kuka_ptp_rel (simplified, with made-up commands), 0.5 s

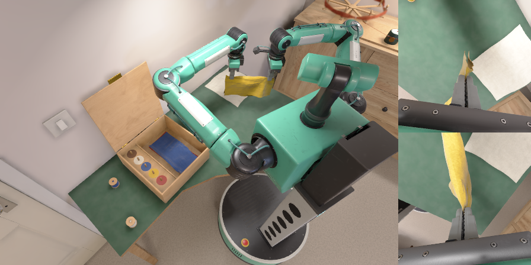R joints 107 46 -84 127 111 -98 24, 418 -167 247, -1 0 -100, 85 -52 0, 2. L joints 105 18 -87 98 -74 95 -40, 519 -10 248, 0 0 -100, 85 -52 0, 2. Torso joints 536. Base. Camera -183 548 1019, 51 -27 -82, -49 -87 -2

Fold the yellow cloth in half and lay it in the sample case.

R: PTP_REL {A1 2.00, A2 -10.95, A3 -1.18, A4 -3.64, A5 0.89, A6 2.91, A7 20.94}
R: GRIP(0.0)
L: PTP_REL {A1 -0.46, A2 3.95, A3 0.30, A4 -2.79, A5 -1.10, A6 1.95, A7 -20.66}
L: GRIP(0.0)
SET_torso({t1 1.2})
